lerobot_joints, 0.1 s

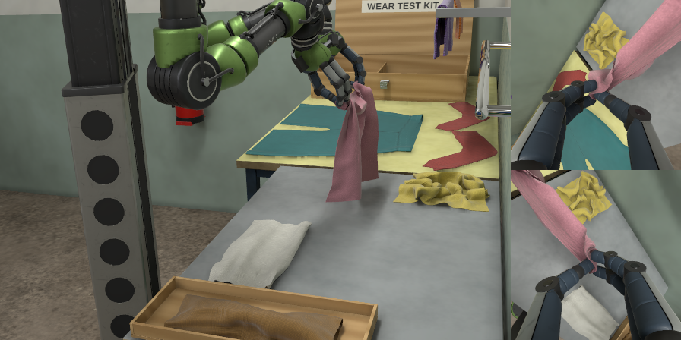R joints -43 -9 122 13 -91 93, 393 20 1073, 53 -12 -84, 46 -79 41, 0, tips 0 -11 144, 12 2 145, -12 1 143. L joints 0 -10 124 15 -114 15, 462 184 1073, 61 -9 -79, -77 -28 -57, 0, tips 0 6 145, 12 -6 147, -12 -6 146. Torso joints 824. Base. Camera 130 -1335 1405, 4 94 -34, 100 -6 -5
{"right_j1.pos": -43.2, "right_j2.pos": -9.0, "right_j3.pos": 122.1, "right_j4.pos": 13.0, "right_j5.pos": -91.0, "right_j6.pos": 92.7, "right_grip.pos": 0, "right_thumb_x.pos": 0.0, "right_thumb_y.pos": -10.5, "right_thumb_z.pos": 144.4, "right_index_x.pos": 11.5, "right_index_y.pos": 1.6, "right_index_z.pos": 145.4, "right_middle_x.pos": -11.5, "right_middle_y.pos": 1.5, "right_middle_z.pos": 143.2, "left_j1.pos": 0.3, "left_j2.pos": -10.5, "left_j3.pos": 123.5, "left_j4.pos": 15.4, "left_j5.pos": -114.1, "left_j6.pos": 15.3, "left_grip.pos": 0, "left_thumb_x.pos": 0.0, "left_thumb_y.pos": 6.2, "left_thumb_z.pos": 145.0, "left_index_x.pos": 11.5, "left_index_y.pos": -6.3, "left_index_z.pos": 146.7, "left_middle_x.pos": -11.5, "left_middle_y.pos": -6.1, "left_middle_z.pos": 146.1, "t1.pos": 824.3, "forward.pos": 0.0, "left.pos": 0.0, "turn_left.pos": 0.0}

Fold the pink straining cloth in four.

{"right_j1.pos": -44.2, "right_j2.pos": -10.0, "right_j3.pos": 118.5, "right_j4.pos": 17.7, "right_j5.pos": -88.0, "right_j6.pos": 97.5, "right_grip.pos": 0, "right_thumb_x.pos": 0.0, "right_thumb_y.pos": 9.4, "right_thumb_z.pos": 134.2, "right_index_x.pos": 11.5, "right_index_y.pos": -13.0, "right_index_z.pos": 137.5, "right_middle_x.pos": -11.5, "right_middle_y.pos": -6.1, "right_middle_z.pos": 138.5, "left_j1.pos": 1.2, "left_j2.pos": -12.3, "left_j3.pos": 120.8, "left_j4.pos": 15.1, "left_j5.pos": -114.9, "left_j6.pos": 18.1, "left_grip.pos": 0, "left_thumb_x.pos": 0.0, "left_thumb_y.pos": -16.2, "left_thumb_z.pos": 132.5, "left_index_x.pos": 11.5, "left_index_y.pos": 11.1, "left_index_z.pos": 138.2, "left_middle_x.pos": -11.5, "left_middle_y.pos": 9.7, "left_middle_z.pos": 138.2, "t1.pos": 824.3, "forward.pos": 0.0, "left.pos": 0.0, "turn_left.pos": 0.0}
